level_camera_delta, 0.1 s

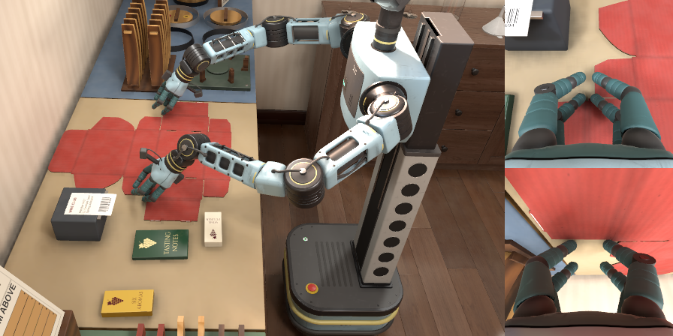R -262 958 1407, -58 82 -1, 2 0 -100, 35, tips 19 -24 131, 19 27 132, -19 25 131, -19 -25 131. L -255 956 979, -68 74 -1, -1 1 100, 8, tips 19 12 131, 19 -12 131, -19 -12 132, -19 11 131. Base. Camera 1803, 3 66 75, 100 -5 0

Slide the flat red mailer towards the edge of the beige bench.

R544503523500501499501t500499501i500499500m500501501r500499501 L540502522500501500501i500501499m500501500r500503501 B500500500
